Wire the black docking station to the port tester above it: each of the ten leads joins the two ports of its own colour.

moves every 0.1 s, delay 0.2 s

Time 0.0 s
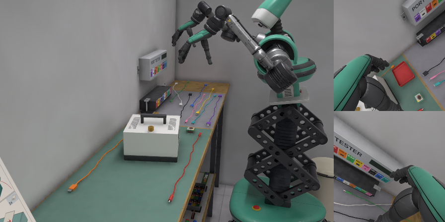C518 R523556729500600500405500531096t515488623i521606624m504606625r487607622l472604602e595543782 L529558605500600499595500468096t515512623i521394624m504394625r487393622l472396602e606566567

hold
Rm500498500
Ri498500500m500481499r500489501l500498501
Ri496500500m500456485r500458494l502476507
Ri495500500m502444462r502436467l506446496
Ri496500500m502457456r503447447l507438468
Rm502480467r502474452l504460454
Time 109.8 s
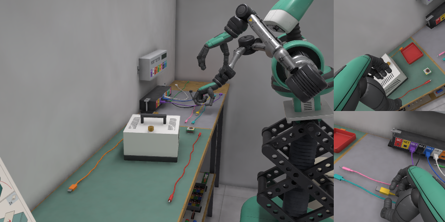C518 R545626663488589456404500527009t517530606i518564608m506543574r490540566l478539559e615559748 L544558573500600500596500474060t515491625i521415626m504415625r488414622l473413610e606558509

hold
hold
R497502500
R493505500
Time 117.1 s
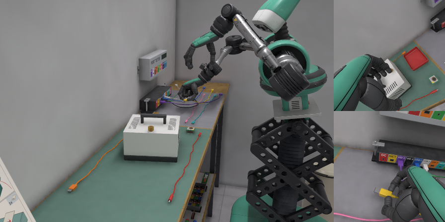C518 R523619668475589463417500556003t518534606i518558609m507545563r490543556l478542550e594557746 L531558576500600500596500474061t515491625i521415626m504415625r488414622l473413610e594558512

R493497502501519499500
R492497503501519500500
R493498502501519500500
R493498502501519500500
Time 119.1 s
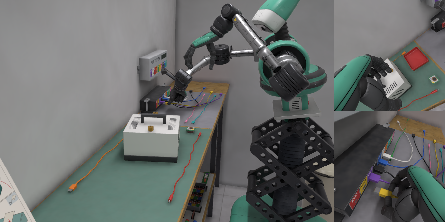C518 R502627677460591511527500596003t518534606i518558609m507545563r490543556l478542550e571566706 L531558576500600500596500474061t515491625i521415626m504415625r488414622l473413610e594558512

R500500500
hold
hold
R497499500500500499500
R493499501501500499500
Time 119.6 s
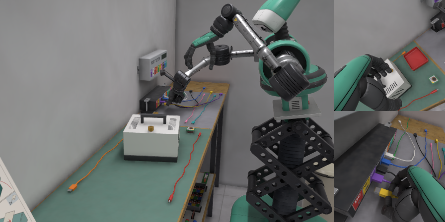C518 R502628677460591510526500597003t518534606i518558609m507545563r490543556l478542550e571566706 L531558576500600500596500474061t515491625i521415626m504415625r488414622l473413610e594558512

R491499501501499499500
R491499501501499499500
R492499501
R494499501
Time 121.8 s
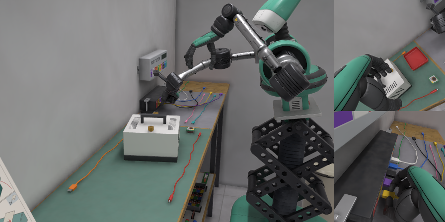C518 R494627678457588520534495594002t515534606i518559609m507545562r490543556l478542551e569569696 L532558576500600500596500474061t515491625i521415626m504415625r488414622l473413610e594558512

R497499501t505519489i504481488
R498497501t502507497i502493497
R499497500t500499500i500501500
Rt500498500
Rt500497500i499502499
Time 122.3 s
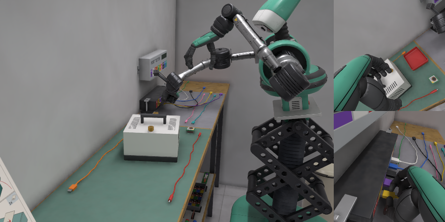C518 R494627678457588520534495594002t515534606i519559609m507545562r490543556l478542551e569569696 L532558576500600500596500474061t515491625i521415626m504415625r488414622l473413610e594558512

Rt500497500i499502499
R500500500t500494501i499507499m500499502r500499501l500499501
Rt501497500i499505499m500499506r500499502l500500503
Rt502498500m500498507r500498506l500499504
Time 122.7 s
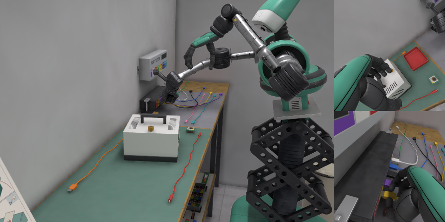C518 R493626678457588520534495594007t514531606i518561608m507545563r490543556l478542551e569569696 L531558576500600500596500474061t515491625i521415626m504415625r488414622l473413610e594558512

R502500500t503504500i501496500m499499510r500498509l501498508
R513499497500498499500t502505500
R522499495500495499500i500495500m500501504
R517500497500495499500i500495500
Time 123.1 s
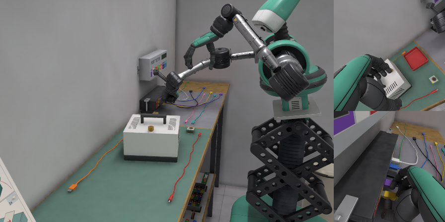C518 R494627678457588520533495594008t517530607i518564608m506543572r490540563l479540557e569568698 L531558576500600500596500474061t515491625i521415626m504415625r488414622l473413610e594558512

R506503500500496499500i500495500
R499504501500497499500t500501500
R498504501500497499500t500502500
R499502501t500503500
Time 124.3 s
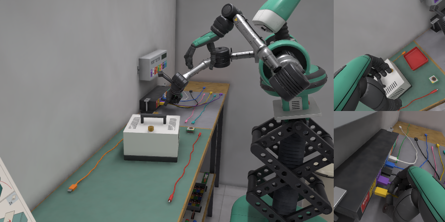C518 R498628678458589517528495596000t517538605i519555607m507544572r490540565l478539559e570569701 L532558576500600500596500474061t515491625i521415626m504415625r488414622l473413610e594558512

R489500504m500500497r500500497
R489500504500501500500t501503499m500500497l501501498
Ri501495499m500500497r500500497l500500498
Rm500500497l500500498
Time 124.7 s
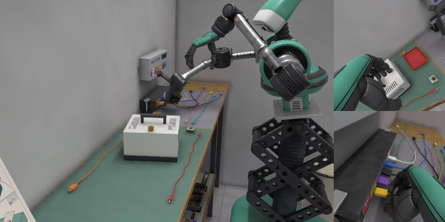C518 R498628678459589518531495595000t517538605i519555607m507544569r490540561l479540555e570569699 L532558576500600500596500474061t515491625i521415626m504415625r488414622l473413610e594558512

Rm500500497r500501497l500500498
R489501504m500500497l500501498
R488501503
R488501502m500501498r500501499
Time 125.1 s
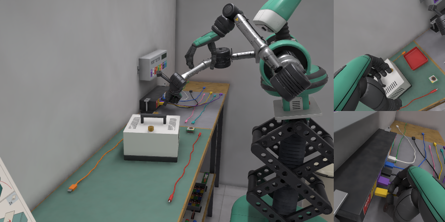C518 R498628678459589518531495595000t517538605i519555607m507544565r490540558l479540553e570569699 L532558576500600500596500474061t515491625i521415626m504415625r488414622l473413610e594558512

R491500502t501502500i501496499l500501499
Rm500501500r499502499
Rt501501500m500500501r499501500
Rt501500500i501497499m500500502r500501501l501500501
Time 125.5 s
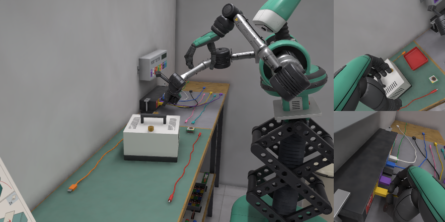C518 R497628678459589518531495595000t517539605i519555607m507545563r490541557l478541552e570569698 L532558576500600500596500474061t515491625i521415626m504415625r488414622l473413610e594558512

R492500503i500497500r500500501
R496500501t501500500i500499500m500500499l500500501
R500499500t500499500i500501500r500500499l500500499
R501499500t500498500
Rt500497500i500502500l500500499
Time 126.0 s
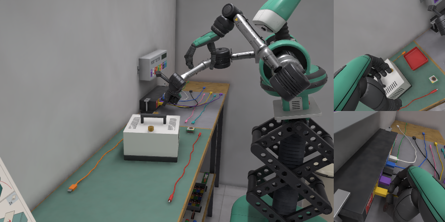C518 R497628677458589518531495595000t517539605i519556607m507545563r490542557l478542552e570569699 L532558576500600500596500474061t515491625i521415626m504415625r488414622l473413610e594558512

Rt500497500i500503500
Rt500494501i499507500m500500502r500499501l500499501
R501497500t500494502i499507500m500499506r500500503l501498503
R502493499t500495501r500499504l501498505
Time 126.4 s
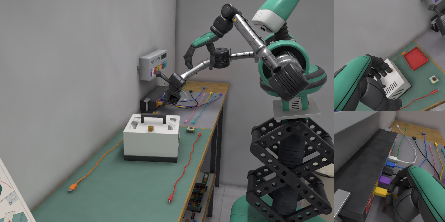C518 R497628677458589518531495595002t517535605i519559607m507545563r490542557l478541551e570569699 L531558576500600500596500474061t515491625i521415626m504415625r488414622l473413610e594558512

R505488499498501501500m500500506
R507486499497501501500m499500506r500499506
R508488500497500501500l500500502
R506492499497500501500r500499504
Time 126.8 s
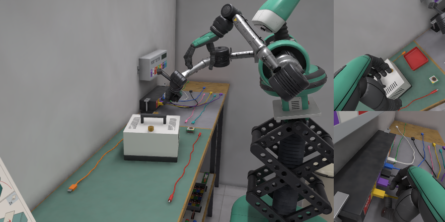C518 R499624677458589517532497595009t517530606i518564607m507544571r490541561l479539556e570567702 L531558576500600500596500474061t515491625i521415626m504415625r488414622l473413610e594558512

R504496500r500500502l500500502
Rm500500501
Rl500500502
hold
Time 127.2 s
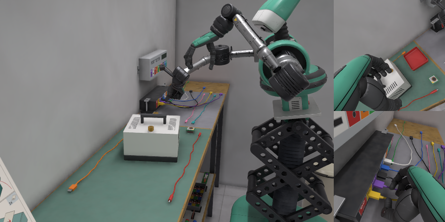C518 R500622677457589514532500595009t517530606i518565607m506543574r490540566l478539558e570566704 L531558576500600500596500474061t515491625i521415626m504415625r488414622l473413610e594558512

R501499500t500496500i499503500
R505496499t500491500i499508500
R509492500500498499500t498487501i498513500l501500500e501488508
R515488506499494498500t498485508i498516508e504479521
R519486513498489498500t498484514i498517517e509478535
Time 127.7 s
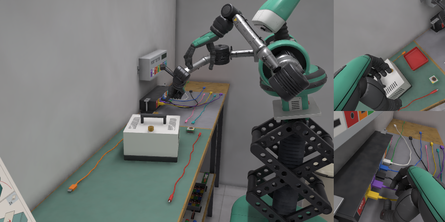C518 R502620677457589514531500595020t517522606i517572607m506544574r490541566l478539559e570564706 L531558576500600500596500474061t515491625i521415626m504415625r488414622l473413610e594558512

R518489521497485496500t499482516i499517516e514479542
R513494525497483495500t501485511i500514509e518479542
R510496526497482495500t501490505e521482540
R509497526497482495500
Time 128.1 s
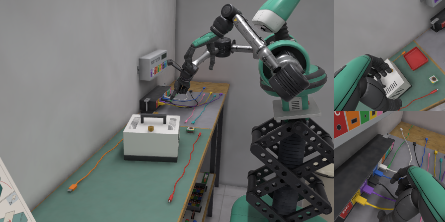C518 R509616684459591502511502599052t515501623i515594625m506544574r490541566l479539559e576555722 L531558576500600500596500474061t515491625i521415626m504415625r488414622l473413610e594558512

R508497526497482495500t499498500
R508498526498482495500
R508499526498482495500e527501532
R508499526499482495500
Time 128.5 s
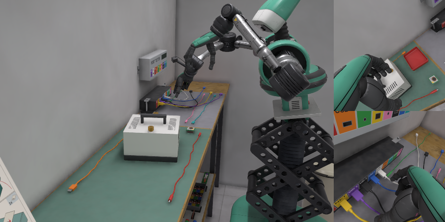C518 R513615694467594489485506599058t515497625i515598625m506544574r490541566l479539559e586551737 L531558576500600500596500474061t515491625i521415626m504415625r488414622l473413610e594558512

R508500526499482495500
R508499526499482495500
R508501526499483494500
R508502525500483495500
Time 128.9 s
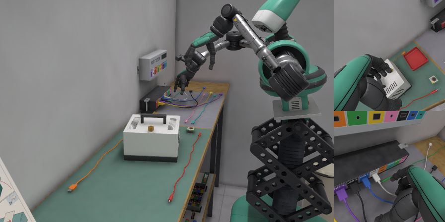C518 R517615704478596480460510591059t515497624i515598625m506544574r490541566l479539559e598551748 L531558576500600500596500474061t515491625i521415626m504415625r488414622l473413610e594559512

R508503526501482495500
R508504526501482495500
R506508525501483495500
R503513523501485496500
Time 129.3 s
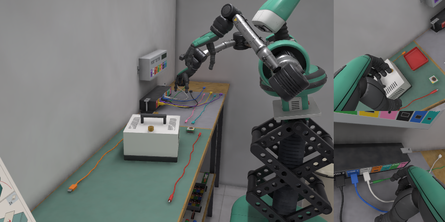C518 R521616715491597477439513578059t515497624i515598625m506544574r490541566l479539559e609552755 L531558576500600500596500474061t515491625i521415626m504415625r488414622l473413610e594559512

R499516515501491497500
R497514507501496499500
R498508500500499500500
hold
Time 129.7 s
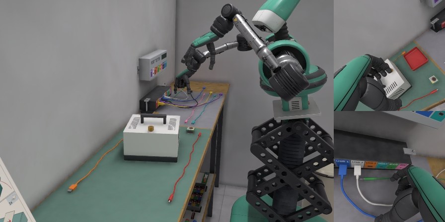C518 R521622722499597477429516569059t515497624i515598625m506544574r490541566l479539559e613554757 L531558576500600500596500474061t515491625i521415626m504415625r488414622l473413610e594559512

R500500500
hold
hold
R495503501
R491507503
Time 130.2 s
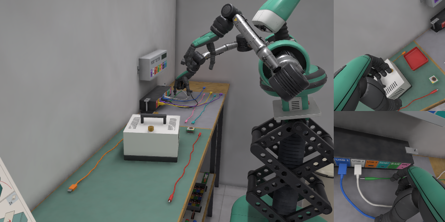C518 R521623722499597477429516569059t515497624i515598625m506544574r490541566l479539559e612555757 L531558576500600500596500474061t515491625i521415626m504415625r488414622l473413610e594558512

R490512503
R492514503
R495512501
R499510500
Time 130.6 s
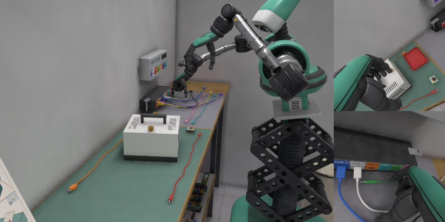C518 R517627723499597477429516569059t515497624i515598625m506544574r490541566l479539559e609556756 L531558576500600500596500474061t515491625i521415626m504415625r488414622l473413610e594559512

hold
R501503500
Ri500499500
hold
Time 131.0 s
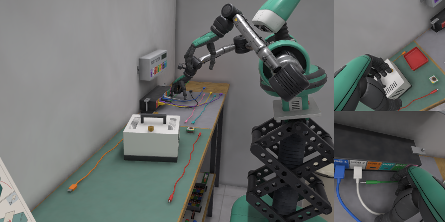C518 R517629723498597477429515569059t515497624i515598625m506544574r490541566l479539559e609557755 L532558576500600500596500474061t515491625i521415626m504415625r488414622l473413610e594558512

hold
R504502499
R508502498
R513501497i500498501e507496503
R517500496
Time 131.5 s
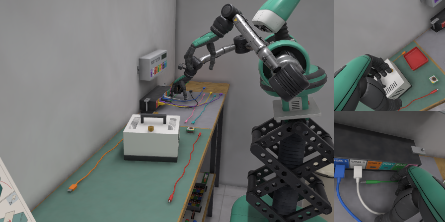C518 R518630722498597477429515569060t515497624i515599625m506544574r490541566l479539559e610557756 L531558576500600500596500474061t515491625i521415626m504415625r488414622l473413610e594559512

R515500497
R511500498i499497501
R506500499
hold
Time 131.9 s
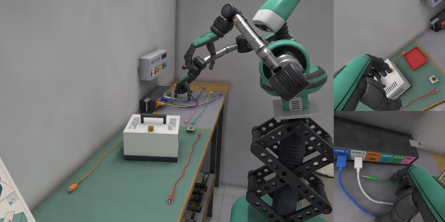C518 R523629721498597477429515569059t515497624i515598626m506544574r490541566l479539559e613556757 L532558576500600500596500474061t515491625i521415626m504415625r488414622l473413610e594558512

Ri500497500
hold
hold
hold
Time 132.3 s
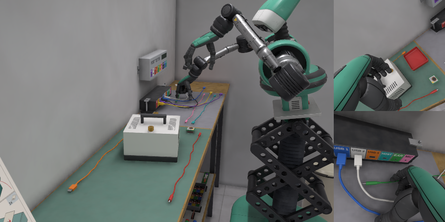C518 R524629721499597477429515569058t515497624i515596626m506544574r490541566l479539559e613556757 L531558576500600500596500474061t515491625i521415626m504415625r488414622l473413610e594558512

Ri500499500
hold
R500496500
R500491500i500499500
R500484500i500501500
R500480500
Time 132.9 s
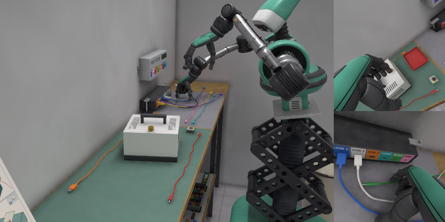C518 R524628721499597477429515569058t515497624i515596626m506544574r490541566l479539559e614556757 L531558576500600500596500474061t515491625i521415626m504415625r488414622l473413610e594558512

R500482500
R500487500
R500493500
hold
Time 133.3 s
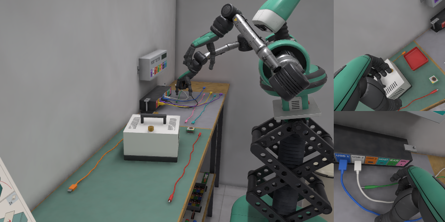C518 R524622721499597477429515569058t515497624i515597625m506544574r490541566l479539559e615554758 L532558576500600500596500474061t515491625i521415626m504415625r488414622l473413610e594558512

hold
hold
R500501499499497502500t500505500i500495500
R499502498499493504500t501508498i500489494
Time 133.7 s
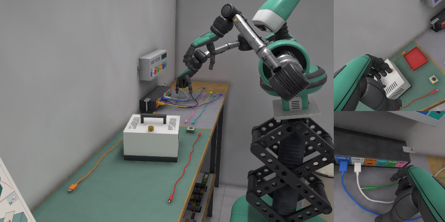C518 R524620721499597477429516569058t515497624i515597625m506544574r490541566l479539559e615553758 L531558576500600500596500474061t515491625i521415626m504415625r488414622l473413610e594558512

R498504498498490506500t500511491i500489491
R498505498496487507500t500512486i500489485
R498506498495485508500t500511485i501490487
R497506498495485508500t501511489i501489491
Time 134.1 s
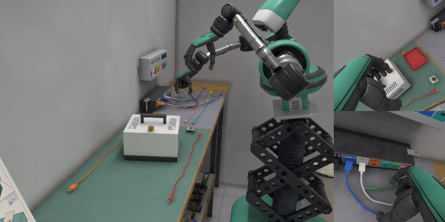C518 R523622720495596473420512558039t515509617i515583616m506544574r490541566l479539559e619555759 L531558576500600500596500474061t515491625i521415626m504415625r488414622l473413610e594558512

R496507497495485508500t502513494i502490496
R497508497494486508500i501491499
R497508498494486508500t502510499i501495500
R497508498494486507500t501506500i501495500
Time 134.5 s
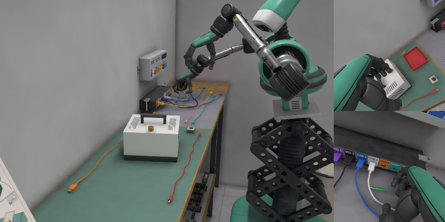C518 R521625718491593465408506538019t517523606i517570608m506544574r490541566l479539559e624558761 L531558576500600500596500474061t515491625i521415626m504415625r488414622l473413610e594558512

R497506499494489505500t500500501i500499499
R498504499496492504500t499500498i501492497m500500498r500500498l500500499
R499501500498496503500t500498500i500498500m501500500r500499500l500500501
Rt500501500i500500501
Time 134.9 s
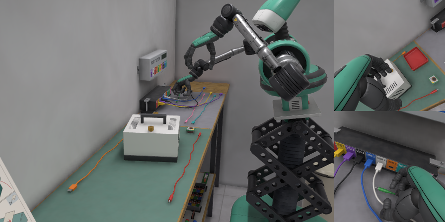C518 R520627717491590457403501522013t517527607i518566607m506544574r490541566l479539559e625560761 L531558576500600500596500474061t515491625i521415626m504415625r488414622l473413610e594558512

Rt501507498i501495499m500500499r500500499l500500499
Rt500501500i500500501m499500501r500500501l500499500
Rt500503499i500497499m499500500r500501500l500500499
Rt500498501i499503501m500500501r500500501l500500501
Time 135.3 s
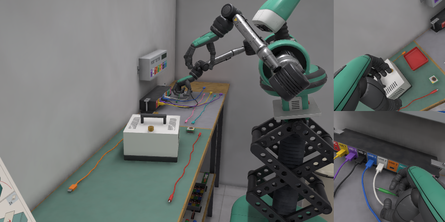C518 R520627717490589456402499521006t518531605i518561606m506543573r490540565l479539559e625560761 L531558576500600500596500474061t515491625i521415626m504415625r488414622l473413610e594558512

hold
Rt500499501
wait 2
R497503499
R494506498500499500500
R489510496e485499496
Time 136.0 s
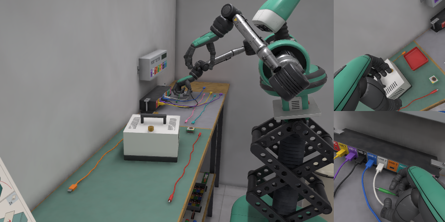C518 R520628717490589456402500521009t517530606i518564607m506543574r490540566l479539560e625560761 L532558576500600500596500474061t515491625i521415626m504415625r488414622l473413610e594558512

R487512496
R490511498
R496511499
R499509500500500500500
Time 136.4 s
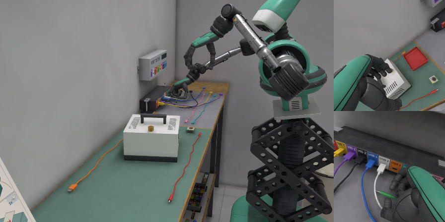C518 R515633716491589456402500520009t517530606i518564607m506543574r490540566l479539560e619561759 L531558576500600500596500474061t515491625i521415626m504415625r488414622l473413610e594558512

R500507500
hold
hold
R501500500
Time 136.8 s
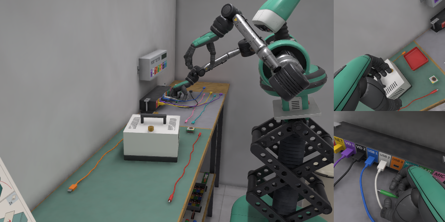C518 R515636716491589456402500520009t518530606i518564607m506543574r490540566l479539560e618562759 L531558576500600500596500474061t515491625i521415626m504415625r488414622l473413610e594558512

hold
hold
R500502500
hold
R500502500
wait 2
Rt500505500i501496500
R500501500
Ri501496500
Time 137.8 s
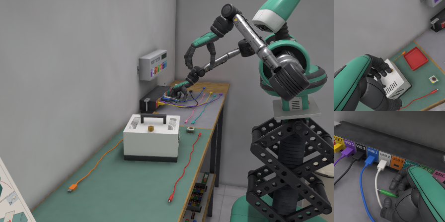C518 R515636716491589456402500520009t518530606i518564607m506543574r490540566l479539560e618562759 L532558576500600500596500474061t515491625i521415626m504415625r488414622l473413610e594558512

Ri500495500
Rt499502500
Ri500496500
Rt499502500i500495500
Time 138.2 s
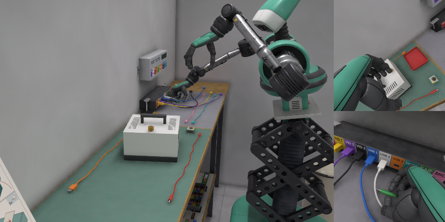C518 R515636716491589456402500520002t518534606i518559608m506543574r490540566l479539560e618562759 L532558576500600500596500474061t515491625i521415626m504415625r488414622l473413610e594558512

Rt499503500
Ri500495500
R500501501t500501499i501498499
R500499501t500504498i501496498m500500498r500500498l500500498
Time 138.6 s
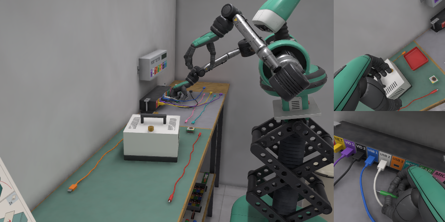C518 R515636716491589456402500520000t518536606i519555608m506543574r490540566l479539560e618562759 L532558576500600500596500474061t515491625i521415626m504415625r488414622l473413610e594558512

R501495502t500507496i501494496m500500497r500500497l501500497
R501491503t500506497i501495497m500500497
R501488504t500503498i500496498m500500497r500500497l501501497
R500489503t500502499i501497498m500500497r500500497
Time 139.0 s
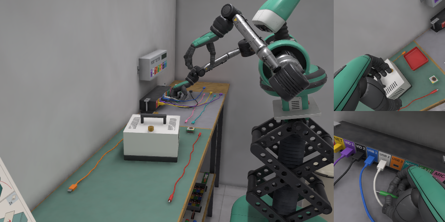C518 R515635716491589456402500520000t518536606i519554608m506544572r490540564l479539558e618561759 L531558576500600500596500474061t515491625i521415626m504415625r488414622l473413610e594558512

R500491502m500500497l500500498
Rm500500497r499501498l500501498
Rt500503499
R500499500
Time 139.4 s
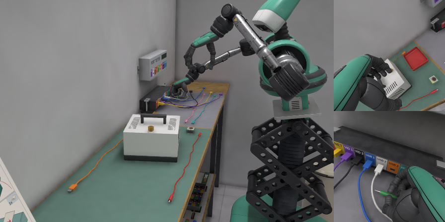C518 R515631718491589456402500520000t518536606i519554608m506544568r491540561l479540555e620560760 L531558576500600500596500474061t515491625i521415626m504415625r488414622l473413610e594558512

hold
hold
R502494500r500501500
R504488500500502500500i500496498r500501499
